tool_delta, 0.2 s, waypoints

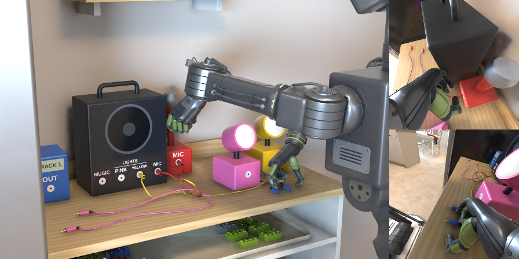R 279 621 1684, 15 92 -37, -92 -1 -39, 36, tips 14 11 113, 15 81 114, 7 44 74, -10 40 66, -22 39 59. L -40 465 1798, -1 86 51, 83 -28 49, 11, tips 17 -28 106, 17 -66 108, 6 -44 75, -10 -40 66, -21 -39 60. Base. Camera 627, 0 25 97, 100 0 0

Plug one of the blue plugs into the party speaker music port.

R502510503501500500502t501499500i500502500m500500500r500500500l500500500 L500499500500500500501t500501500i500499499m500500500r500500500l500500500 B500500500
